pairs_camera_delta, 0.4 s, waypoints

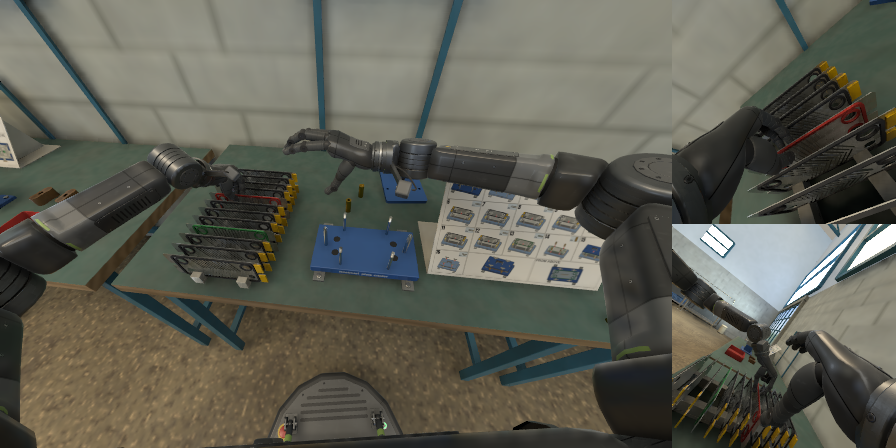R -58 -114 486, -78 35 52, -61 -58 -54, 96, tips 15 -17 120, 21 111 122, 4 111 123, -12 112 119, -28 109 99. L -295 -86 672, 1 58 81, -11 81 -58, 9, tips 15 -35 125, 24 -59 125, 6 -57 125, -10 -40 66, -21 -39 59. Base. Head -3 46. Camera 539, 0 -67 -75

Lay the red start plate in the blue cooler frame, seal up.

R: position x=+0 y=+0 z=+0 thumb thumb_x=+0 thumb_y=+0 thumb_z=+0 index index_x=+0 index_y=+0 index_z=+0 middle middle_x=+0 middle_y=-1 middle_z=+0 ring ring_x=+0 ring_y=+0 ring_z=+0 little little_x=+0 little_y=+0 little_z=+0 | L: position x=-1 y=+4 z=+4 rotation rx=+0.0 ry=-0.1 rz=+0.0 grip=+1 thumb thumb_x=+0 thumb_y=-2 thumb_z=+0 index index_x=+0 index_y=+1 index_z=+0 middle middle_x=+1 middle_y=-2 middle_z=+0 ring ring_x=+0 ring_y=+0 ring_z=+0 little little_x=+0 little_y=+0 little_z=+0 | base forward=+0 left=+0 turn_left=+0.0
